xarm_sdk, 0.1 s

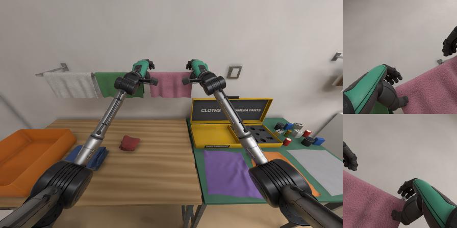R 729 -91 438, 81 26 -52, 54 0 84, 47, tips 15 16 124, 21 78 125, 4 78 125, -12 78 122, -28 80 109. L 730 102 439, 82 -25 -51, -53 1 -85, 46, tips 15 -16 124, 21 -77 126, 4 -77 125, -13 -78 121, -27 -80 109. Base. Head 0 32. Camera 112 0 602, 83 0 -56, 0 -100 0
right.set_servo_cartesian([728.6, -91.3, 438.4, 121.8, -8.0, 103.1])
right.set_gripper_position(412)
right.move_thumb(15.0, 16.4, 123.9)
right.move_index(20.9, 77.9, 125.2)
right.move_middle(4.1, 77.8, 125.2)
right.move_ring(-12.3, 78.1, 121.8)
right.move_little(-27.8, 80.3, 109.3)
left.set_servo_cartesian([730.1, 101.8, 439.1, -121.1, -7.2, -102.7])
left.set_gripper_position(409)
left.move_thumb(14.8, -16.1, 124.4)
left.move_index(21.2, -77.3, 125.7)
left.move_middle(3.7, -77.2, 125.3)
left.move_ring(-12.8, -78.3, 121.3)
left.move_little(-27.1, -79.7, 109.1)
base.move(0.0, 0.0, 0.0)
head.move(0.0, 31.6)

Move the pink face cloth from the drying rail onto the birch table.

right.set_servo_cartesian([734.0, -91.7, 435.3, 121.8, -8.0, 103.1])
right.move_little(-27.8, 80.4, 109.3)
left.set_servo_cartesian([735.6, 101.7, 436.8, -121.0, -7.2, -102.7])
left.set_gripper_position(408)
left.move_thumb(14.9, -16.7, 124.4)
left.move_index(21.2, -77.0, 125.7)
left.move_middle(3.7, -76.9, 125.2)
left.move_ring(-12.8, -78.0, 121.3)
left.move_little(-27.2, -79.5, 109.1)
